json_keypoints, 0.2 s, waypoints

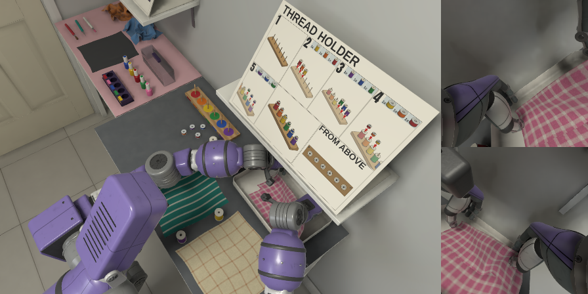R 719 -196 101, 10 0 -99, 99 -3 10, 1, tips 15 41 122, 21 55 125, 4 58 124, -12 53 122. L 771 -33 57, 2 0 -100, -100 9 -2, 39, tips 15 -20 124, 21 -74 125, 4 -74 125, -13 -75 122. Base. Camera 261 -368 1081, 34 45 -83, 79 -61 0
{"right": {"points": [706.9, -196.4, 220.0, 708.8, -196.1, 99.5, 729.5, -196.7, 101.7], "thumb": [15.0, 40.7, 122.5], "index": [20.8, 55.2, 124.5], "middle": [4.2, 57.7, 124.5], "ring": [-12.5, 52.6, 121.6]}, "left": {"points": [768.6, -33.1, 177.0, 741.7, -30.4, 56.5, 800.3, -35.4, 57.7], "thumb": [15.0, -20.4, 124.3], "index": [21.1, -74.1, 125.2], "middle": [3.9, -74.4, 125.4], "ring": [-12.8, -74.9, 121.8]}, "base": [0.0, 0.0, 0.000]}

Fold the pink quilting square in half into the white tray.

{"right": {"points": [707.2, -196.3, 219.8, 709.3, -196.0, 99.4, 729.7, -196.6, 101.5], "thumb": [15.4, 43.0, 121.9], "index": [20.6, 52.7, 123.7], "middle": [4.2, 57.1, 124.1], "ring": [-12.5, 52.5, 121.6]}, "left": {"points": [773.8, -38.5, 167.1, 746.4, -36.1, 46.7, 804.1, -41.5, 47.4], "thumb": [15.0, -21.4, 124.3], "index": [21.1, -73.7, 126.2], "middle": [3.8, -74.2, 125.4], "ring": [-12.8, -74.7, 121.8]}, "base": [-0.2, 0.0, 0.000]}
